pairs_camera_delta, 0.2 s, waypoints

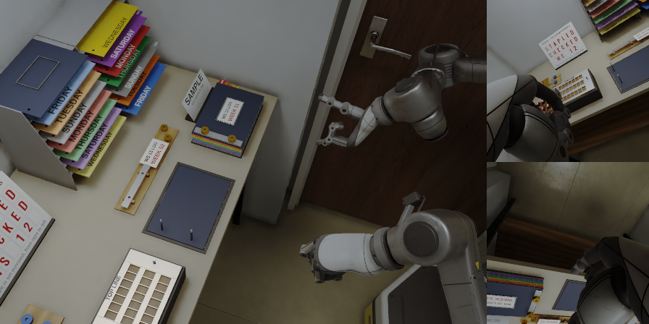R 194 -102 1189, -86 -25 44, 0 86 50, 74, tips 9 -10 133, 17 112 134, 7 47 80, -11 44 72. L 149 194 870, -7 57 82, 99 15 -1, 0, tips 24 -64 96, 24 -59 110, 6 -43 69, -11 -41 63. Base. Camera 1128, 8 -57 -82

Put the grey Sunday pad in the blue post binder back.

R: position x=-4 y=+29 z=-3 rotation rx=+11.2 ry=-6.2 rz=-11.1 grip=+1 thumb thumb_x=+0 thumb_y=+0 thumb_z=+0 middle middle_x=+0 middle_y=+0 middle_z=+0 ring ring_x=+1 ring_y=+0 ring_z=+0 | L: position x=+0 y=-1 z=+0 rotation rx=+0.0 ry=+0.0 rz=+0.0 thumb thumb_x=-1 thumb_y=+1 thumb_z=+8 index index_x=-1 index_y=+8 index_z=-35 middle middle_x=+0 middle_y=+0 middle_z=+1 ring ring_x=+0 ring_y=+0 ring_z=+0
